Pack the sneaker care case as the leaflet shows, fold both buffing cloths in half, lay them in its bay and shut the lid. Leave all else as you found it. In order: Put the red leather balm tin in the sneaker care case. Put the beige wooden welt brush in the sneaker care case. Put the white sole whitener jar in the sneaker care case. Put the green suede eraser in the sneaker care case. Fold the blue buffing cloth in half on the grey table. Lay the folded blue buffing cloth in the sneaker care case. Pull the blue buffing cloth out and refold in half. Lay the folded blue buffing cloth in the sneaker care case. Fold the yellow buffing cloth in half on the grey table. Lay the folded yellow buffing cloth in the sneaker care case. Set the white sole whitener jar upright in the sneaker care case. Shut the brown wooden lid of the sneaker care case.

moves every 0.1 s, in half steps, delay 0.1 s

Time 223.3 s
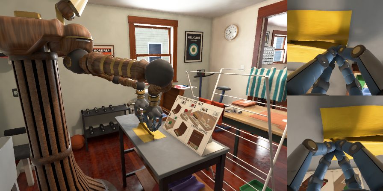C513 R511618494496600508536494593002t500488677i512498681m500509680r488499679e512513391 L493618536504600492407506536004t500513680i507501682m498490684r487499680e428541626

hold
Rt500502500
R497502503504498501500t500494500i506500498m499508499r494500498 L497506501496500499500
R496504505509498503500t500488500i512500498m499514499r488500498 L494516504491498497500
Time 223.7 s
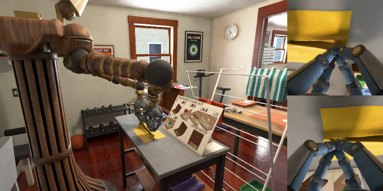C513 R511618495496599509536493593005t500487679i513499681m500511680r487499680e511513390 L493618536504600491407507536004t500513680i507501682m498490684r487499680e428542626

R498506506514498507500t500483500i516500498m499518499r483500498 L494522506486496493500
R498506506516498508500t500483500i519500500m500519500r481500500 L494522506484498492500
R498508506517498506500t500483499i519501500m500519500r482500500 L494524506484498492500
R498508506517496506500t500485500i517501501m500517501r484500501 L494526506482496491500
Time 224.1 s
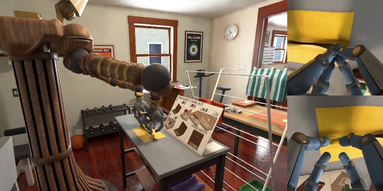C513 R511620496490597520535484592047t500466678i533499679m499532678r467499678e506518384 L492624537509598480407515532004t500513680i507501682m499490684r487499680e418549630

R499508504516496508500t500491500i511501500 L494526506484498492500
R498508506514498507500m501506500e483520483 L494522506486498493500
R498506506511500504500i501500500m501501500r498501500e489514490 L496516505489498494500
Rr500501500
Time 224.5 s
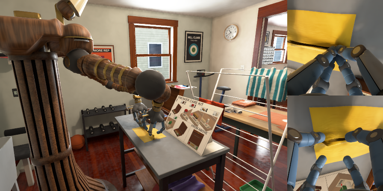C513 R511622498485594530534476591066t500457679i543500679m500543679r457499679e502522379 L492628538515594470407524529004t500513680i507501682m499490684r487499680e408556633

hold
hold
hold
R496502499 L498498499t500494496i490499495m502514494r508501495
R496506499 L499496497t500508499i508499501m502496499r492501499
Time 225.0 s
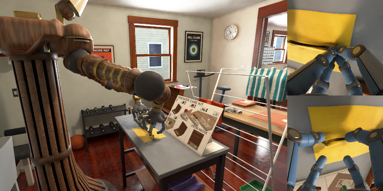C513 R511622498485594531534476591066t500457679i543500679m500543679r457500679e502522379 L492629538515594470407524529004t500513680i507501682m498490684r487499680e407556633

R497508501 L499494496t500520500i523499498m502480497r475501500
R497510501 L500492494t500524500i535498497m501473495r471501500
R497510501 L502490490t500521499m500472497
R497508501 L502490488i520500499m500480499
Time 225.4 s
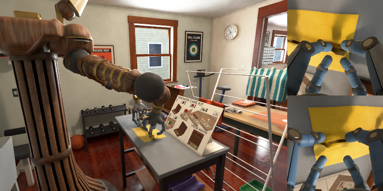C513 R511624498485594531534476591066t500457679i543500679m500543679r457500679e502524379 L492627536515594470407524529050t500537680i535500680m500468679r462500679e409556632

R497508501 L502492488i508500499e513494494
R497508501 L502496488e513496494
R497506501 L502500490e509500493
R497504501 L500500494m500500499e506502494
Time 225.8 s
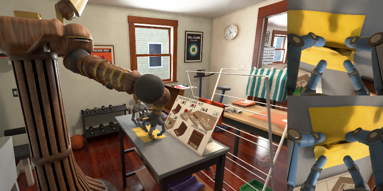C513 R511626498485594531534476591066t500457679i543500679m500543679r457500679e502525380 L493627534515594470407524529065t500542679i542500679m500457680r458500679e411555631

L499498497e503500497
Le503500499
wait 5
L497498501
hold
hold
R496508501 L498506499
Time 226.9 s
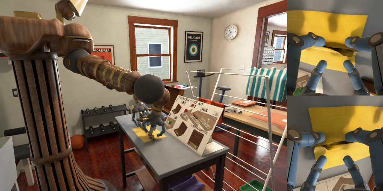C513 R511627498485594531534476591066t500457679i543500679m500543679r457500679e502525380 L494626533515594470407524529065t500542679i543500679m500458679r458500679e412555631

R496516501 L498516499
R497516501 L498518499
R497512501 L497512501
L497506501
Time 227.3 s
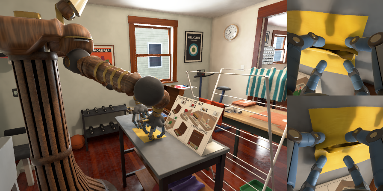C513 R511630498485594531534476591065t500458678i543500679m500543679r458500679e502527380 L494630533515594470407524529065t500542678i543500679m500458679r458500679e411557630

hold
Rt500499501
Lt500502501r499501500
Rt500500501i496500500m500497500r502499500 L497504501498500499500t500499501i497500500m500502500r503501500
R499506502t500503501i494500500m500494500r505499500 Lt500497501i495500500m500504500r505501500
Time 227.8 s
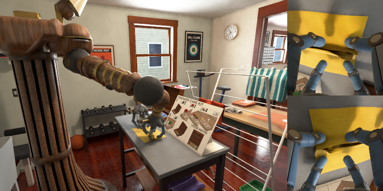C513 R511630497485594530534476591065t500458678i543500679m500543679r458501679e502527381 L494630533515594470407524529064t500542678i543500679m500458679r458499679e411557630

R500506500 L497506503t500496500
R500506500t500504501i494500500m500494500r505499500 L499506504t500495500i495500500m500504500r505500500
R503508499t500504500i494500500m500494500r505499500 L501506504t500496500i495500500m500504500r505500500
R503508499t500504500i494500500m500494500r505500500 L500506506t500496500i495500500m500504500r505500500
